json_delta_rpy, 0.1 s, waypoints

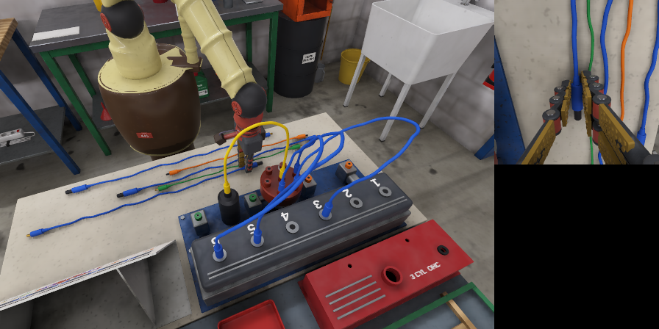R 406 416 22, -13 -5 -99, -92 -38 14, 15. Base. Camera 949 444 659, -65 -3 -76, -2 100 -2

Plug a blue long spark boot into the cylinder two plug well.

{"arm": {"position": {"x": 1.4, "y": 2.5, "z": 25.7}, "rotation": {"roll": 0.2, "pitch": 0.1, "yaw": -0.2}, "grip": 0.00}, "base": {"forward": 0.6, "left": -0.1, "turn_left": 0.0}}
